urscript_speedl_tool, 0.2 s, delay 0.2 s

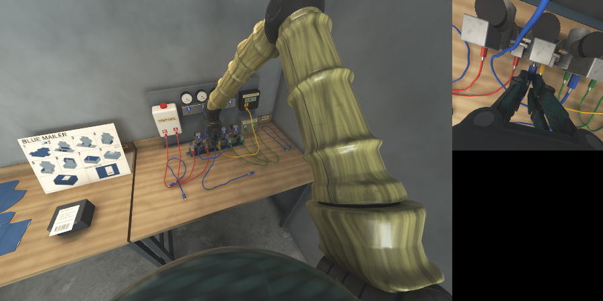R -73 611 722, -4 99 12, 94 -1 33, 12. Base. Head -17 44. Camera 760, 0 69 72, 100 0 0

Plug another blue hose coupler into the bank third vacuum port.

speedl(in_tool([0.025, -0.003, -0.008, 0.00, 0.00, 0.00]), a=5)
rq_move(254)
set_base([0.000, 0.000, 0.00])
set_head([0.00, 0.00])
